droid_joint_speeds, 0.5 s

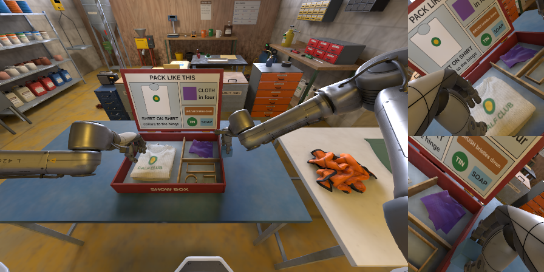R joints 98 51 -118 120 47 -51 106, 616 -112 139, -13 -1 -99, 99 7 -13, 30, tips 13 18 134, 25 64 136, 6 65 136, -11 66 131. L joints 65 88 -86 143 35 -56 80, 519 281 194, 0 0 -100, -98 18 0, 35, tips 14 -25 134, 24 -76 135, 6 -77 136, -12 -77 131. Torso joints 704. Base. Head 0 42. Camera 139 1 649, 74 0 -67, 0 -100 0

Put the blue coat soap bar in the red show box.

[0.02, -0.19, 0.06, 0.24, -0.05, -0.31, 0.41, 0.85, 0.000, 0.000, 0.000, 0.000, 0.000, 0.000, 0.000, 0.000, 0.000, 0.000, 0.000, 0.000, 0.00, 0.00, 0.00, 0.00, 0.00, 0.00, 0.00, 0.66, 0.000, 0.000, 0.000, 0.000, 0.000, 0.000, 0.000, 0.000, 0.000, 0.000, 0.000, 0.000, -0.001, 0.000, 0.000, 0.000, 0.00, 0.00]
